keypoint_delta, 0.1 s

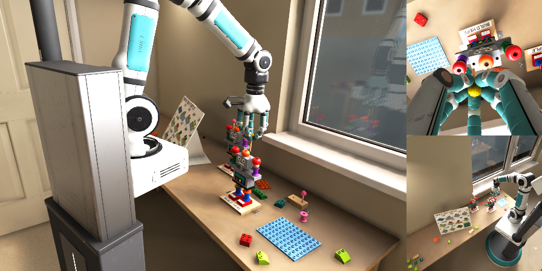R 175 329 887, 0 100 0, 62 0 78, 14, tips 0 -15 146, 14 -4 146, 9 13 146, -8 12 146, -14 -5 145. Base. Camera 619, 0 35 94, 100 -1 0

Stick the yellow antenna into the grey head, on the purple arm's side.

R500503498508499514491499493t500503499i495501497m498498499r504495497l504501498 B500500500
